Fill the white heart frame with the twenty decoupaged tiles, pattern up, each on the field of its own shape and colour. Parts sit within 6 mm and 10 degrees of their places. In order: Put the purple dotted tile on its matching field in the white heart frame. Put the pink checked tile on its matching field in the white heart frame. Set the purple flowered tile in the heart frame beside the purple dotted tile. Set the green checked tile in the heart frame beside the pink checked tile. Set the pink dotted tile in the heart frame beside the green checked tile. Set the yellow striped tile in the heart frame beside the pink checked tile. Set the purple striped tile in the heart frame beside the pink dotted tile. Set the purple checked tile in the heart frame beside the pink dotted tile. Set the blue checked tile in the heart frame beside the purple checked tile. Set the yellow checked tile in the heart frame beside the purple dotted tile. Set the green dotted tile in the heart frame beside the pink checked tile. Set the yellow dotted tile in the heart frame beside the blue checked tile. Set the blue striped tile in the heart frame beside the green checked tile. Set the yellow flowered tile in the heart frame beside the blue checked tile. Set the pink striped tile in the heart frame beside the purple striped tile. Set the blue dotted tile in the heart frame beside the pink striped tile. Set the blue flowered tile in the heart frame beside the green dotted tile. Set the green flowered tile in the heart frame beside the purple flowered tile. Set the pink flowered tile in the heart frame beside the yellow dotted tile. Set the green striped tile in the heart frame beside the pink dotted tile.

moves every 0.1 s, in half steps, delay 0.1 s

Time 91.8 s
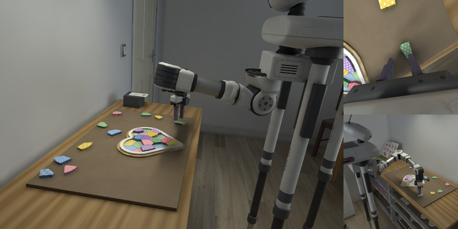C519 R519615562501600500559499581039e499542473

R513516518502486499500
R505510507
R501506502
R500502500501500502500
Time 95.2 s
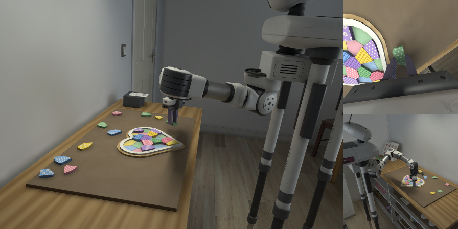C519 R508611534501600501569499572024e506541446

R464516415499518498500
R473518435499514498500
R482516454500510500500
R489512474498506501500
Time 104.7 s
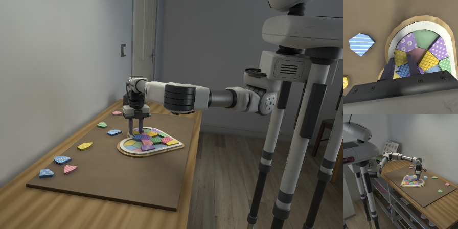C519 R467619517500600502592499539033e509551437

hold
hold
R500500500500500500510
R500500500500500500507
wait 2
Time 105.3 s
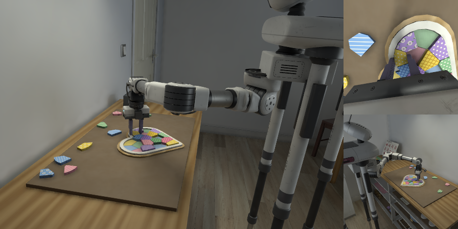C519 R467619517500600502592499539043e509551437

R500494500
R500484500
R485476503500492500534
R461472508500478500500
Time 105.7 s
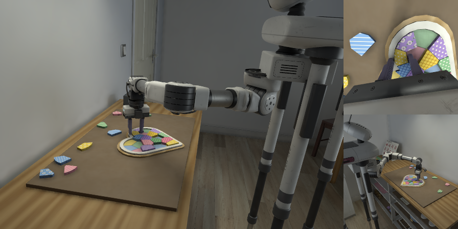C519 R468618517500600502592499539040e509550437

R434480515499462498500
R411494520499448498500
R406508520500446500500
R423520516498456501500
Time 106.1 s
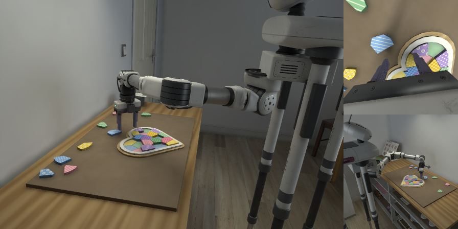C519 R455614520501600501579498561073e505549445

R448524510498470501500
R472520505500484503500
R487512502501492502500
hold
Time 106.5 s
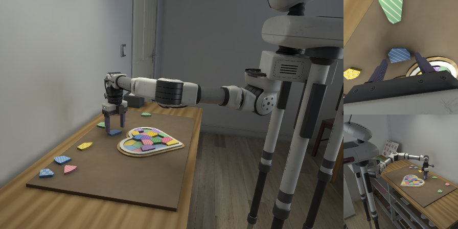C519 R443618522501600501563499578074e501552454

R500502500
hold
hold
hold
R500506500
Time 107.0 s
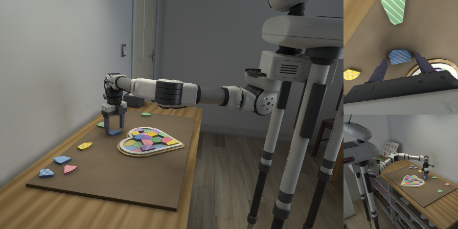C519 R442618522501600501562498579074e501552455

R500512500
R500514500
R500510500500502500480
R500506500
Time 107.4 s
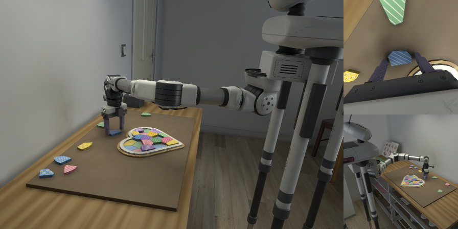C519 R442620522501600501562498579074e501553455

R500504500
hold
hold
hold
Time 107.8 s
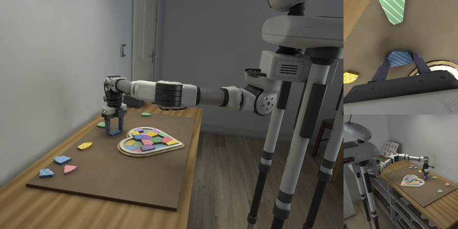C519 R442621522501600501562498578060e501553455

hold
hold
R500500500500500500494
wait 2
R500486500
R502472499
R514464492500502500500
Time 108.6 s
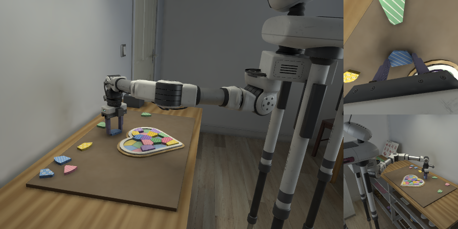C519 R442619522501600501562498578059e501553455

R532464482500504500500
R551466471500508500500
R568474461500510500500
R582486453499512498500
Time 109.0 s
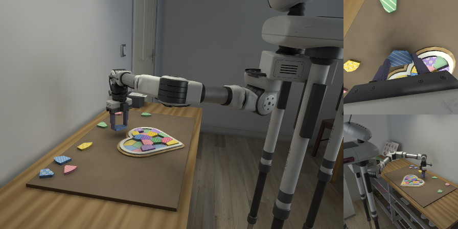C519 R450612518500600501566499575059e504548448

R592492449499514498500
R595498447500516497500
R596500446500516497500e556498420
R596502446499514498500
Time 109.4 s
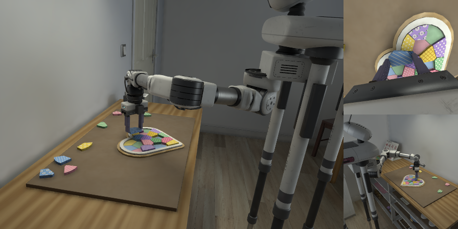C519 R469611507500600501573499568059e513544431

R595504447500514500500
R587508453500514500500
R576514458500512497500
R557516469500510497500
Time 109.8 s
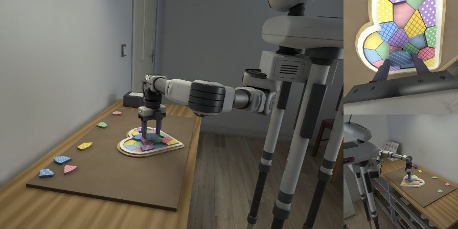C519 R490612495500600501580499560059e529544414

R539516479499506498500
R522512486500504500500
R511508492500502500500
hold
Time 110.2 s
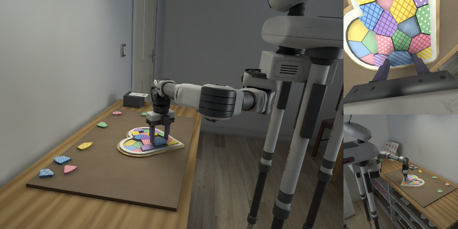C519 R496615492500600501582499557059e533545411

hold
hold
R500500500
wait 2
R500502500500502500500
R500506500501504504500
R500508500
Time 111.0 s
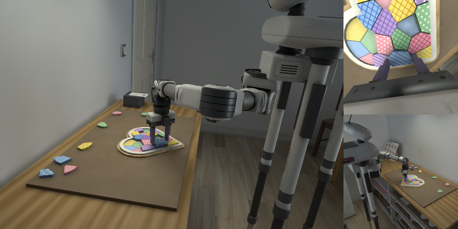C519 R496616492500600501583500556059e534545410

R502508499
R500506500
R500506500
R499506498
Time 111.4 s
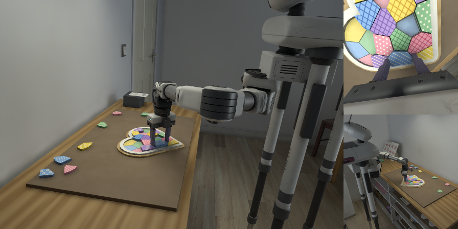C519 R496617492499600501583501555059e534546410

hold
R500502500
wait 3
R500500500500502500510
R500500500500502500507
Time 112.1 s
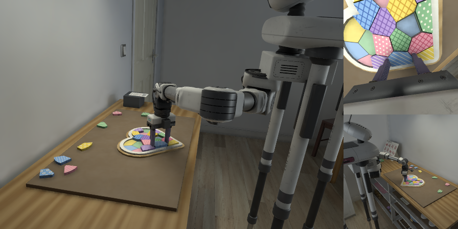C519 R496618492499600501583501555059e534546410

hold
hold
R500494500
R500484500
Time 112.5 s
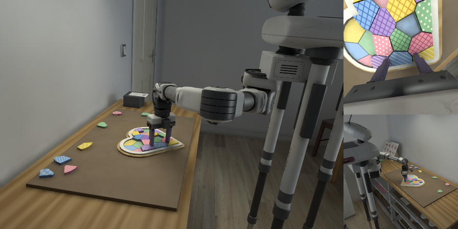C519 R496618492499600501584501555066e534546410

R500474500
R500464500
R500462500
R500466500
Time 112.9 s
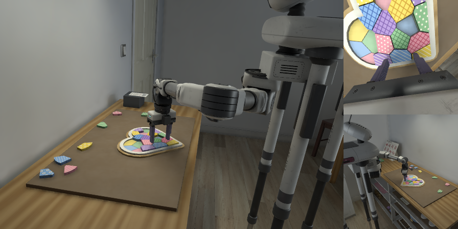C519 R496613492499600501584501555066e535543410

R500478500
R500490500
hold
hold
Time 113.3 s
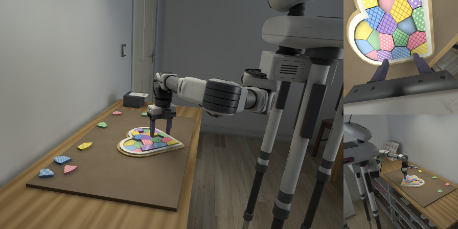C519 R496608492499600501584501555066e535541410

R500500500
B509503499
B524507498
B538511498
B545513498
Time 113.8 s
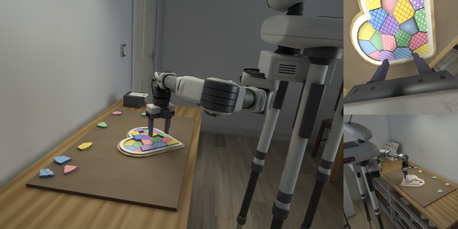C519 R493607491498600501584501554066e531541410

B542513497
B531510497
B514505499
R503496500501500502500
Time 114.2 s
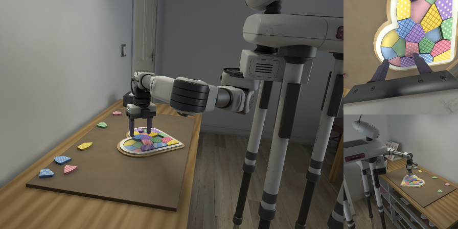C519 R474608490499600501584500554066e513541408

hold
hold
hold
R500502500
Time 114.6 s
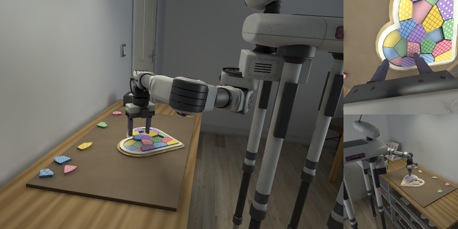C519 R474607490498600501584501554066e513541408

hold
hold
hold
R482504498500510500485
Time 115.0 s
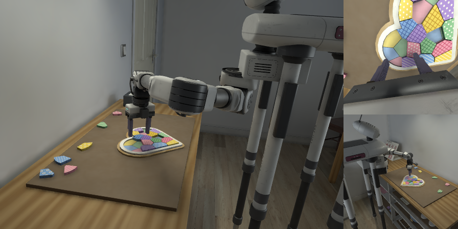C519 R474608490498600501584501554066e513541408

R462508495500520500500
R437514491499532498500
R416516489497542500500
R400512488497550500500
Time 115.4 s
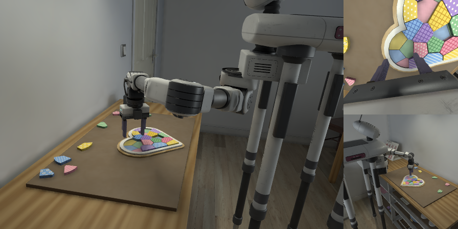C519 R467609489499600501591501542066e510543409

R391508485497556500500
R385504484499558498500
R386506486499558498500
R396512489497552500500
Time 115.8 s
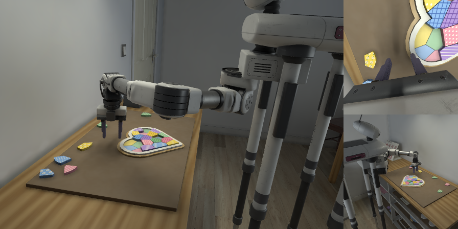C519 R444611486500600501600500504051e501547416

R409520489498546501500
R431526490498536501500
R453528492500524500500
R472522498500514500500
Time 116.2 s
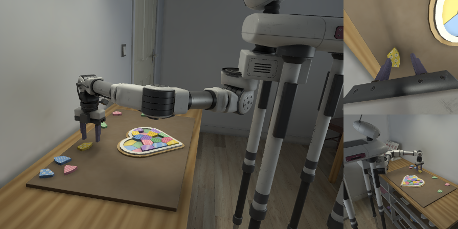C519 R425615484501600500596499470051e492552426

R486516500
R494508499500502503500
hold
hold
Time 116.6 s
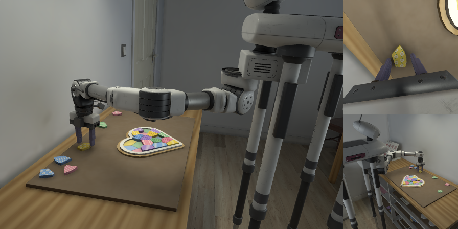C519 R421619484500600500593500464051e491554428

R500500500500500500500
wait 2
R500498500
R497498500
R496502498
R497508500
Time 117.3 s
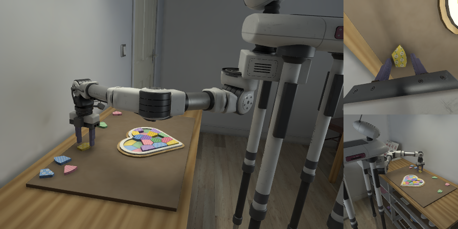C519 R420619484500600500593500464051e491554428

R497512500
R498512501
R500508500
hold
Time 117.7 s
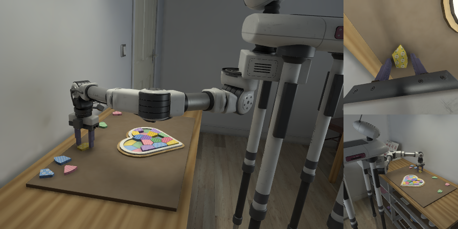C519 R420620484500600500593500464051e490555428

hold
R500502500500500500480
hold
hold
hold
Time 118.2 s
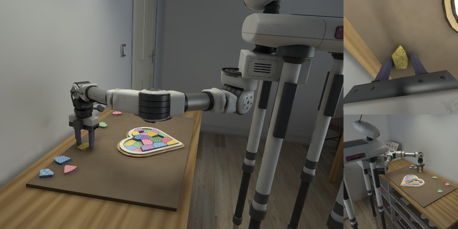C519 R420621484500600500593500464051e490555428

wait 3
R500500500500500500494
hold
hold
R500488500
R501474502500498500500
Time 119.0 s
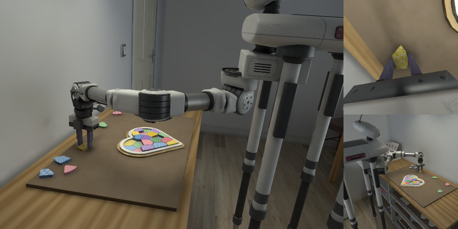C519 R420621484500600500593500464036e490555428

R507462503500486500500
R515460504500470500500
R525466507500452500500
R531476509500436500500
